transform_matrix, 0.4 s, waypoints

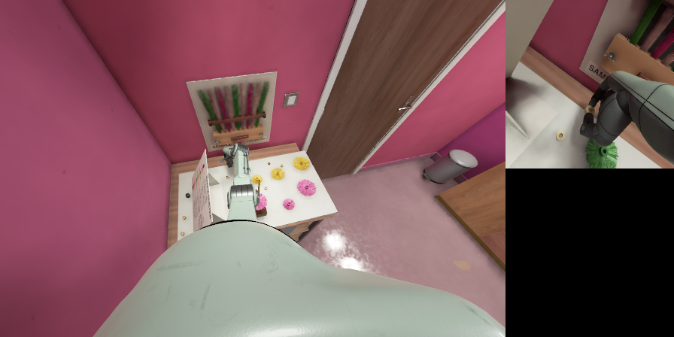R 786 -19 110, -3 17 -98, 99 16 0, 6, tips 23 37 128, 24 72 130, 8 52 80, -13 50 71. Base. Head -14 55. Camera 100 -18 998, 56 -14 -82, -24 -97 0
matrix: -0.155 0.988 -0.028 0.786 0.973 0.157 0.171 -0.019 0.173 0.000 -0.985 0.110; gripper: 0.006; thumb: 0.023 0.037 0.128; index: 0.024 0.072 0.130; middle: 0.008 0.052 0.080; ring: -0.013 0.050 0.071
base: 0.000 0.000 0.000
head: -0.245 0.961

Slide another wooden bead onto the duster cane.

matrix: -0.108 0.994 -0.019 0.760 0.979 0.109 0.171 -0.023 0.172 -0.001 -0.985 0.137; gripper: 0.004; thumb: 0.023 0.039 0.128; index: 0.025 0.068 0.128
base: 0.000 0.000 0.001
head: -0.246 0.961
